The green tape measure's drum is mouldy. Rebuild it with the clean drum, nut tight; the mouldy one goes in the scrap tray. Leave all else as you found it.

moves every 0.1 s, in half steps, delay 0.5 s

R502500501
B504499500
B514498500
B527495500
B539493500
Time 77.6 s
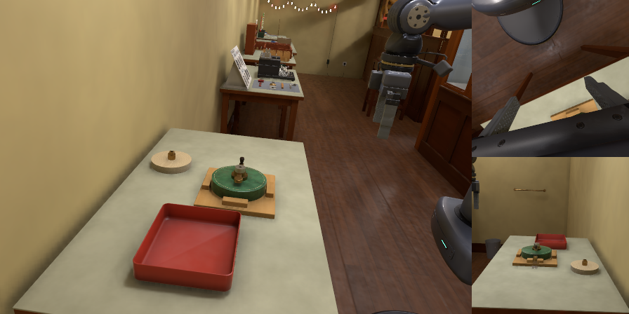C524 R583557428501600500468500405110e664475420

B549491499
B556490499
B559490500
B559490500
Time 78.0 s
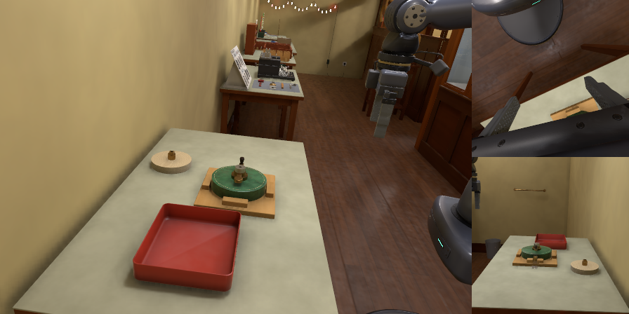C524 R580557429500600500468500405110e662475422

B555490500
B549491499
R503498500 B541493499
B530495500
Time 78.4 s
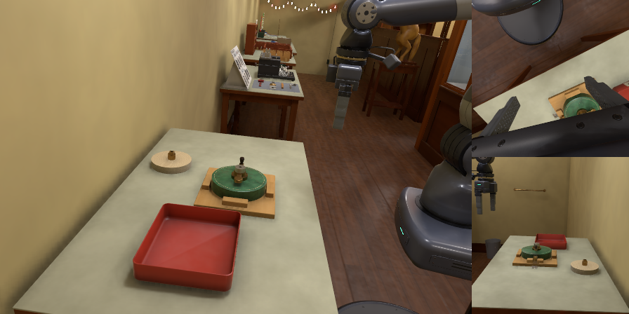C524 R560557440501600500468500405110e643475431

B517497500
hold
hold
hold
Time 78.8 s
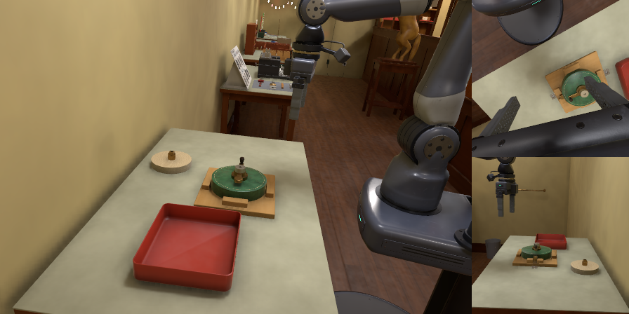C524 R539557452501600500468500405110e621475443

hold
hold
hold
hold
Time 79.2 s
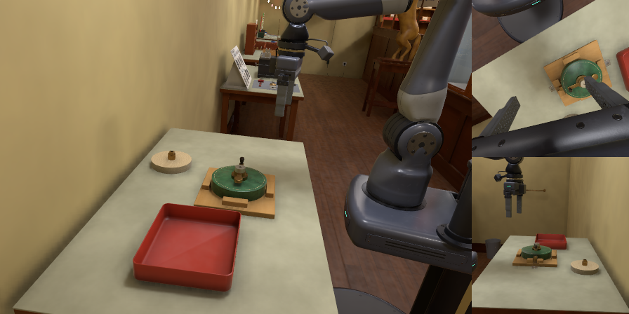C524 R533557455501600500468500405110e614475447

R494502495500510500460
R484504491499524502460
R475508486499544502460
R469510481500562500460
R461514475500574500460
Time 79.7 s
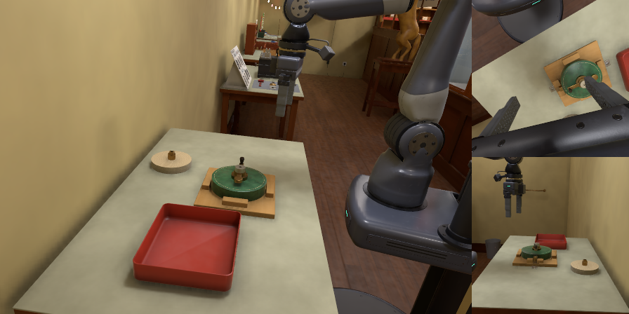C524 R533557454501600500468500405110e614475447

R455518473499582502460
R453520472499586502468
R456518472500586500500
R461518475500586500500
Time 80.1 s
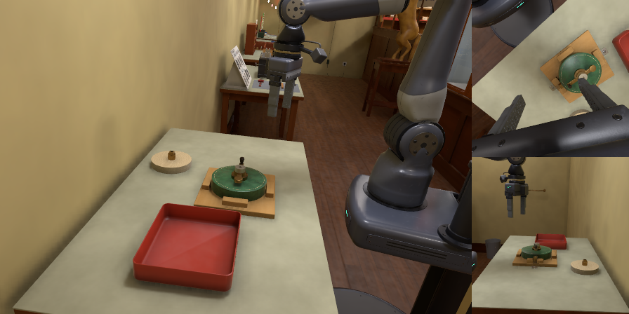C524 R529559452500600500445500416086e611475447

R464518478499586502500
R469518481499586502500
R472518484499586502500
R478518486499586502500
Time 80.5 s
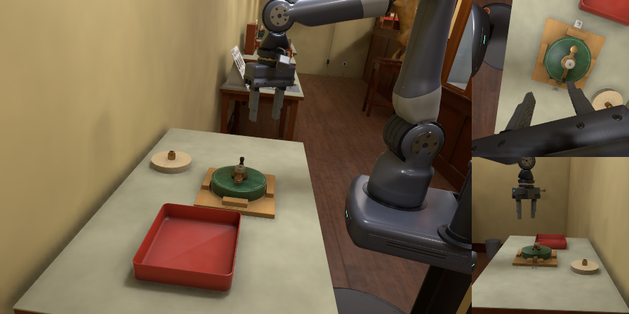C524 R519563446500600500407500464050e600476447

R481518488497584500500
R486516492498580499500
R489516494500572500500
R495514496502550501500
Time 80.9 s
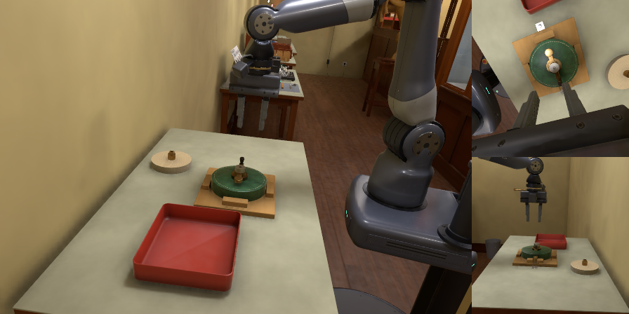C524 R511567441500600500404500528040e591478446

R500512500500530500500
R502506501499514502500
hold
R502498501500500500500
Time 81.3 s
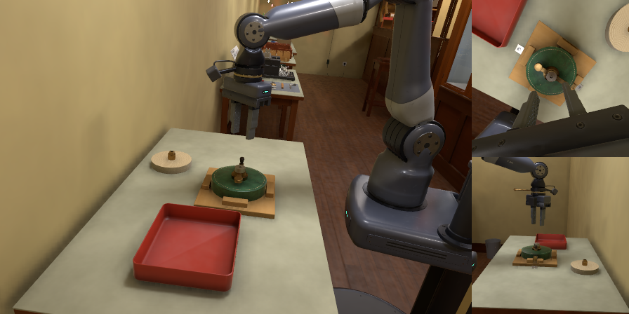C524 R507571439501600500438501578040e585480445

hold
hold
hold
hold
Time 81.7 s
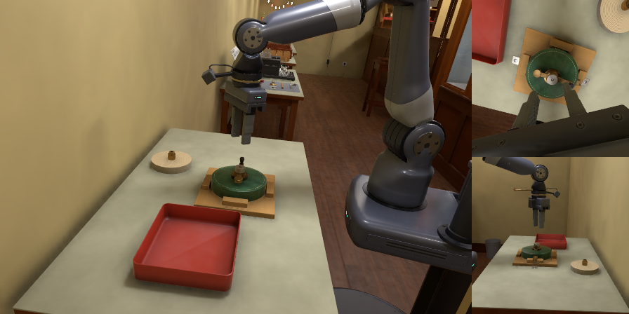C524 R507573438500600500455500589040e584480444

hold
R504498501
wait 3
R505518506
R508540509
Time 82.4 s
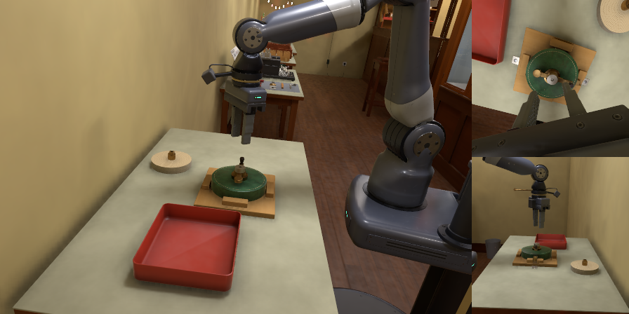C524 R507573438500600500455500589040e584480444

R508556509
R505562506
R504560505
R500548503
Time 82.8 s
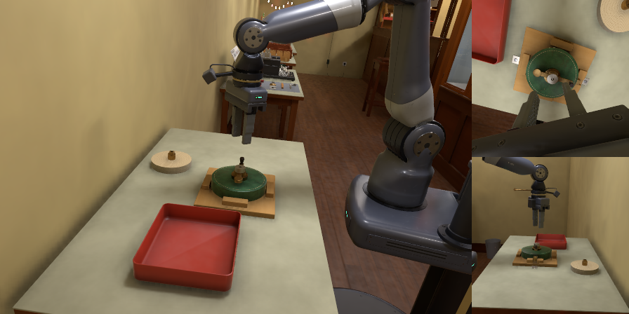C524 R507573438500600500455500589040e584480444

R502536501
R502526501
R502512501
R502502501
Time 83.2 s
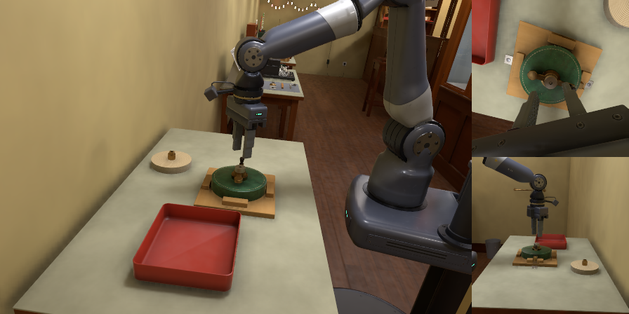C524 R508584440500600500455500589040e580481445

hold
hold
R502498501500502500460
hold
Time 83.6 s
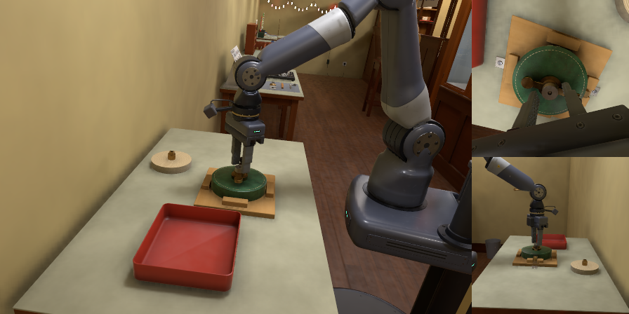C524 R508593440500600500455500589040e576483444

hold
hold
R500500500499496502500
R500500500500484500500
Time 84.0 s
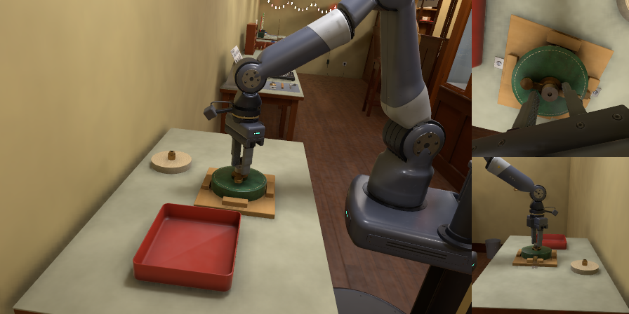C524 R508594440500600500455500589039e576484444

R502500501500468500500
R502500501500448500500
R502498501500430500500
R502498501500410500500
